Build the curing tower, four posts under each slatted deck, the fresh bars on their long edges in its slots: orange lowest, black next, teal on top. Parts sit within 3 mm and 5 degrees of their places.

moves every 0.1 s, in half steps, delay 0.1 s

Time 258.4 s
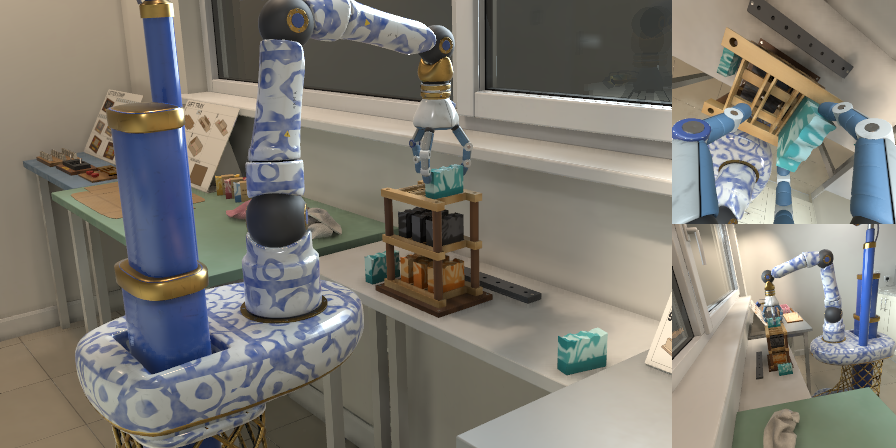C516 R547586650498600502558503419086t500450647i545525647m455525647e480508609

Rt500487500i496507501m503508501
Ri498507501m501507501
Ri501505501m499506501
Ri502505500m498505500
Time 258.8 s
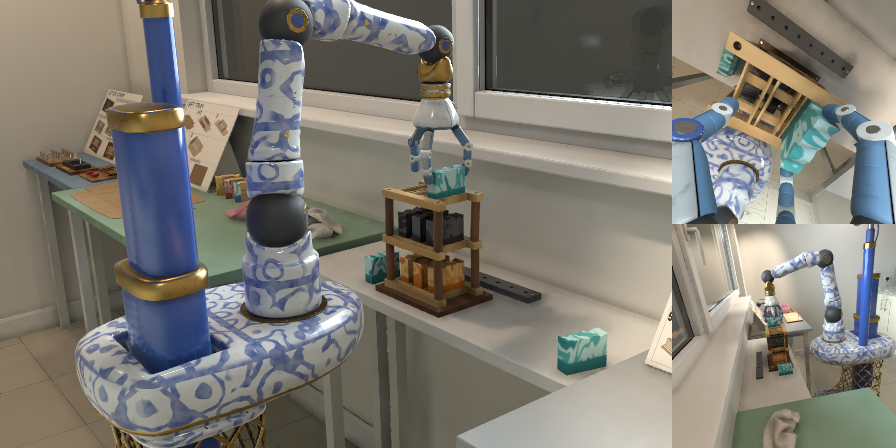C516 R547586651498600501558502419102t500435647i545532647m454532647e480508609

Ri503505500m498505500
Ri505502500m497504500
Ri509498499m492497499
Ri508496499m492495499
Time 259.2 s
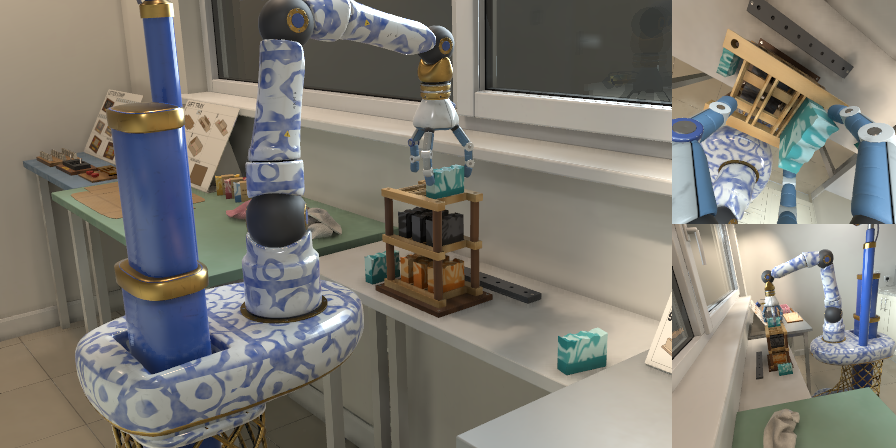C516 R547586650498600501558502419110t500434647i548537648m451538648e480508609

Ri506497499m493495499
R500496500
R500474500
R502448494
